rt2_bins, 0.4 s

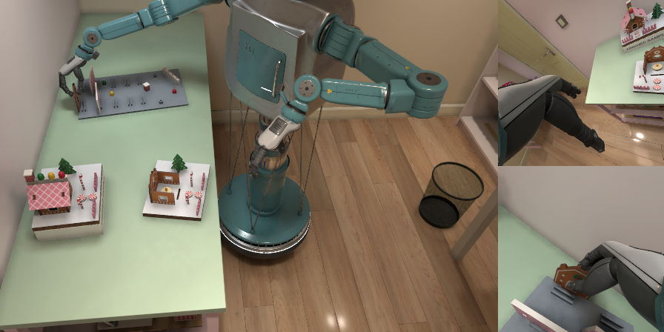R 499 -597 81, 17 29 -94, 87 -49 1, 14, tips 15 32 125, 21 61 125, 4 61 126. L 412 294 313, 0 0 -100, -100 0 0, 96, tips 15 12 123, 21 -106 124, 4 -106 125. Base. Camera 1069 779 1162, -52 -44 -73, -68 73 6

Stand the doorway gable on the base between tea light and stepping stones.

0 128 128 128 128 128 128 255 128 133 128 128 122 128 128 122 128 128 128 128 128 128 128 0 128 128 128 128 128 128 128 128 128 128 128 128
